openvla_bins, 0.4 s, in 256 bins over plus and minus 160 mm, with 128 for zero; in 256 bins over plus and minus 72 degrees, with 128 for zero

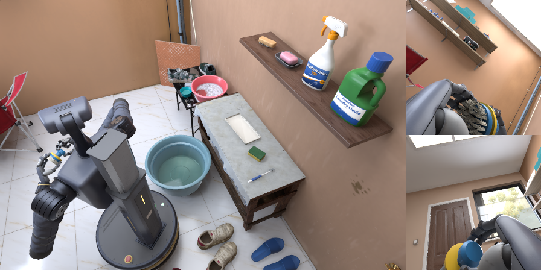R -827 99 1411, -48 65 -59, -47 -75 -46, 37, tips 15 21 124, 23 73 125, 6 73 125, -10 43 56, -22 41 50. L -859 139 1382, 54 -74 41, 77 63 11, 58, tips 15 -10 124, 21 -83 126, 4 -84 126, -12 -81 122, -28 -83 110. Base. Camera 1847, -1 -65 -76

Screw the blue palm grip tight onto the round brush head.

128 128 128 128 128 128 57 127 126 129 128 130 129 128 129 128 128 128 128 128 128 128 128 128 128 128 128 128 105 131 102 118 127 145 124 128 139 125 128 130 128 128 131 128 128 128 128
